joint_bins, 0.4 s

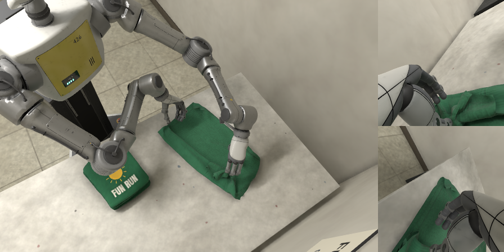R joints 64 5 -91 109 27 -90 36, 432 168 74, 35 -41 -84, 33 89 -30, 36, tips 14 25 134, 25 76 135, 7 77 135, -11 77 132. L joints 51 35 -44 73 86 -51 -38, 762 130 80, 9 -19 -98, -43 88 -21, 36, tips 14 -25 134, 25 -76 135, 7 -77 135, -12 -78 132. Torso joints 775. Base. Camera 817 -301 1165, -25 39 -89, 81 58 3

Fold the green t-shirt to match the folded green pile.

125 129 140 131 131 125 138 94 128 128 128 128 129 128 128 129 128 128 129 128 133 140 128 138 123 119 145 95 128 129 128 128 127 128 128 127 128 128 127 128 128 128 128 128
